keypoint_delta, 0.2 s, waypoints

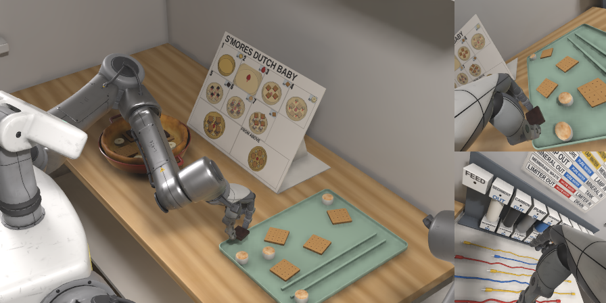R 437 927 850, 0 100 0, 97 0 24, 104, tips 9 -10 133, 25 112 135, 7 113 135, -11 113 131. L 15 1106 1277, 0 100 0, -61 0 -79, 18, tips 14 -25 134, 16 -73 135, 7 -47 76, -11 -44 68. Base. Camera 1163, -1 57 82, 100 1 0

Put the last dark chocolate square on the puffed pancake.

R500500500 L491474513508499512489499487t501497500i500502499m500500500r500500500 B500500500
